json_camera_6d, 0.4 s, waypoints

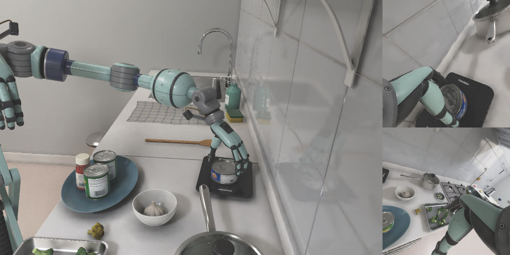R -390 -32 663, -4 91 40, 67 32 -67, 96, tips 15 -12 123, 21 106 124, 4 106 125, -13 107 122. L 103 117 960, -5 91 42, -79 -29 54, 87, tips 15 4 125, 21 -98 125, 4 -98 125, -13 -94 122. Camera 555, 4 -91 -40
{"right": {"position": [-0.390, -0.032, 0.663], "rotation": [0.741, -0.244, 0.626, 0.671, 0.324, -0.667], "gripper": 0.096, "thumb": [0.015, -0.012, 0.123], "index": [0.021, 0.106, 0.124], "middle": [0.004, 0.106, 0.125], "ring": [-0.013, 0.107, 0.122]}, "left": {"position": [0.103, 0.117, 0.960], "rotation": [-0.614, 0.302, -0.730, -0.788, -0.290, 0.543], "gripper": 0.087, "thumb": [0.015, 0.004, 0.125], "index": [0.021, -0.098, 0.125], "middle": [0.004, -0.098, 0.125], "ring": [-0.013, -0.094, 0.122]}}

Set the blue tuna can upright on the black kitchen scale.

{"right": {"position": [-0.391, -0.032, 0.663], "rotation": [0.741, -0.245, 0.626, 0.671, 0.323, -0.668], "gripper": 0.096, "thumb": [0.015, -0.012, 0.123], "index": [0.021, 0.106, 0.124], "middle": [0.004, 0.106, 0.125], "ring": [-0.013, 0.107, 0.122]}, "left": {"position": [0.091, 0.053, 0.943], "rotation": [-0.613, 0.302, -0.730, -0.788, -0.290, 0.543], "gripper": 0.096, "thumb": [0.015, 0.011, 0.123], "index": [0.021, -0.106, 0.124], "middle": [0.004, -0.106, 0.125], "ring": [-0.013, -0.106, 0.122]}}
